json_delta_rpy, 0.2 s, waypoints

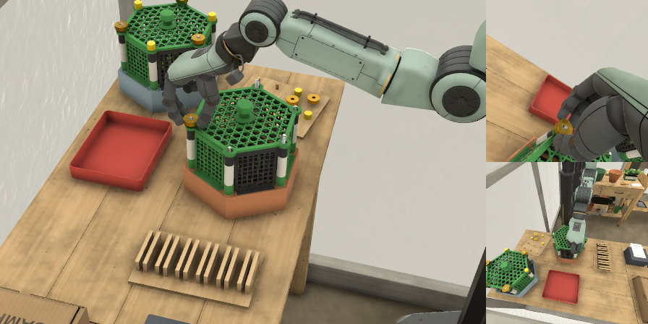R 459 -496 186, 2 -1 -100, 56 -83 2, 21, tips 20 36 148, 31 77 150, 8 75 150, -14 52 68. Camera 1018 432 1038, -44 -60 -67, -82 57 3

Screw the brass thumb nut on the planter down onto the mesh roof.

{"arm": {"position": {"x": 0.7, "y": 0.2, "z": 0.5}, "rotation": {"roll": -0.4, "pitch": 0.3, "yaw": -14.5}, "grip": 0.05, "thumb": {"thumb_x": 2.0, "thumb_y": 11.8, "thumb_z": -3.0}, "index": {"index_x": -1.0, "index_y": -7.1, "index_z": -2.0}, "middle": {"middle_x": -0.3, "middle_y": -5.9, "middle_z": -2.1}, "ring": {"ring_x": 0.0, "ring_y": -0.5, "ring_z": 0.0}}}
